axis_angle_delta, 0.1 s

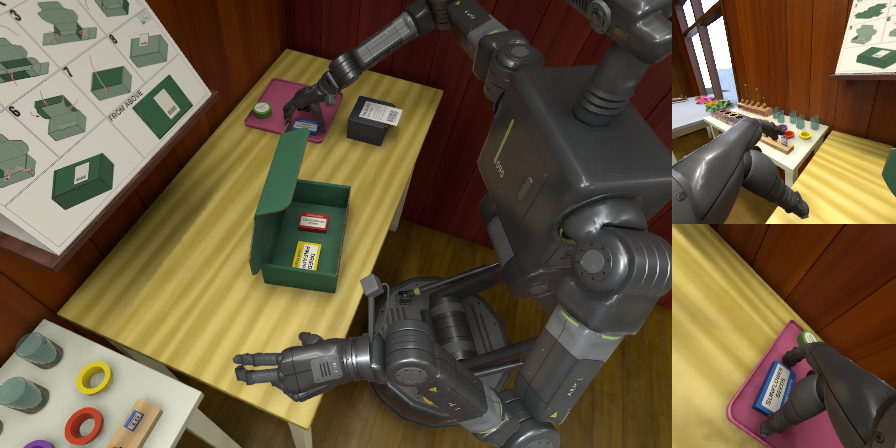R 441 -499 23, 3 -1 -100, 96 -28 3, 93, tips 15 -8 124, 24 101 126, 7 101 126, -10 40 66, -21 39 60. L 523 249 202, 54 -43 -72, -82 -44 -35, 96, tips 15 12 123, 24 -106 124, 6 -106 126, -10 -40 66, -21 -39 59. Base. Camera 469 470 852, -8 -58 -81, -100 9 4

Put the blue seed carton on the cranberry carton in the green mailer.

right position: 0.0 0.0 0.0; gripper: 8.7; thumb: 0.0 0.4 0.0; index: 0.0 -0.4 0.0; middle: 0.0 -0.4 0.0; ring: 0.0 0.1 -0.1; little: 0.0 0.0 0.0
left position: 0.0 0.0 0.0; rotation: -0.90 0.45 0.01 0.1; thumb: 0.0 0.0 0.0; index: 0.0 0.0 0.0; middle: 0.0 0.0 0.0; ring: 0.0 0.0 0.0; little: 0.0 0.0 0.0
